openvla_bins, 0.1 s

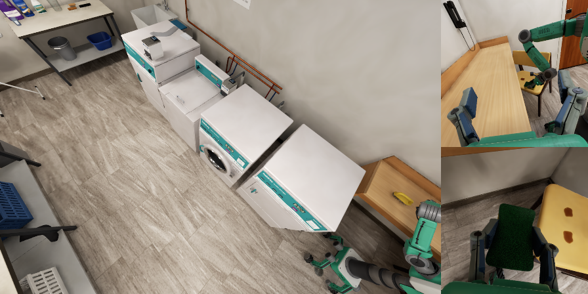R 1982 1177 1371, 66 20 72, 18 89 -41, 53. L 1795 632 1136, 61 78 -14, -76 53 -37, 116. Base. Camera 2276, 11 -43 -90

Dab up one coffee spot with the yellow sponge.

132 135 130 128 131 130 114 128 128 128 128 128 128 255 128 128 128
